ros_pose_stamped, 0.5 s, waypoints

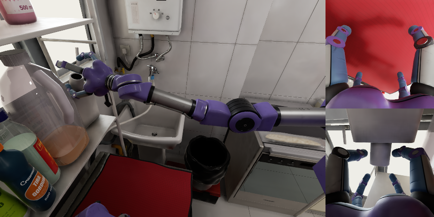R 1046 -106 1377, 100 -10 2, 6 70 71, 99, tips 0 -59 179, 59 0 179, 0 59 179, -60 0 179. L 736 258 892, 0 0 -100, 0 -100 0, 195, tips 0 110 179, 110 0 179, 0 -110 179, -110 0 179. Camera 523 319 1626, 27 -76 -60, -94 -33 0
right_pose: {position: {x: 1.0460, y: -0.1062, z: 1.3771}, orientation: {x: 0.303, y: 0.632, z: 0.244, w: 0.670}}
right_gripper: {position: 0.0993}
right_thumb: {thumb_x: 0.0000, thumb_y: -0.0594, thumb_z: 0.1788}
right_index: {index_x: 0.0595, index_y: 0.0000, index_z: 0.1786}
right_middle: {middle_x: 0.0000, middle_y: 0.0595, middle_z: 0.1786}
right_ring: {ring_x: -0.0596, ring_y: 0.0001, ring_z: 0.1786}
left_pose: {position: {x: 0.7363, y: 0.2584, z: 0.8922}, orientation: {x: -1.000, y: 0.000, z: 0.000, w: 0.000}}
left_gripper: {position: 0.1954}
left_thumb: {thumb_x: 0.0000, thumb_y: 0.1098, thumb_z: 0.1788}
left_index: {index_x: 0.1099, index_y: 0.0000, index_z: 0.1788}
left_middle: {middle_x: 0.0000, middle_y: -0.1099, middle_z: 0.1788}
left_ring: {ring_x: -0.1099, ring_y: 0.0000, ring_z: 0.1788}

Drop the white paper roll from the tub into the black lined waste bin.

right_pose: {position: {x: 1.0462, y: -0.1062, z: 1.3769}, orientation: {x: 0.303, y: 0.632, z: 0.244, w: 0.670}}
right_gripper: {position: 0.0659}
right_thumb: {thumb_x: 0.0000, thumb_y: -0.0393, thumb_z: 0.1789}
right_index: {index_x: 0.0409, index_y: 0.0000, index_z: 0.1787}
right_middle: {middle_x: 0.0000, middle_y: 0.0410, middle_z: 0.1787}
right_ring: {ring_x: -0.0411, ring_y: 0.0001, ring_z: 0.1787}
left_pose: {position: {x: 0.7364, y: 0.2583, z: 0.8922}, orientation: {x: -1.000, y: 0.000, z: 0.000, w: 0.000}}
